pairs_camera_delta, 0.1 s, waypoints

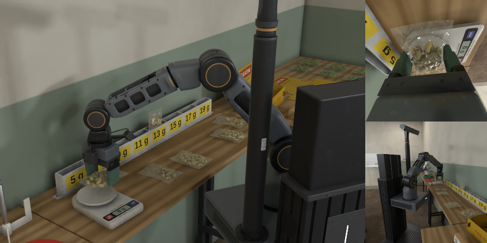R -227 155 1367, 1 92 39, 82 22 -53, 70. Base. Camera 758, 0 -92 -39

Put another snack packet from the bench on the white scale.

position x=+0 y=+10 z=+4 rotation rx=-0.1 ry=-0.7 rz=+0.2 grip=-1 | base forward=+1 left=+0 turn_left=+0.0
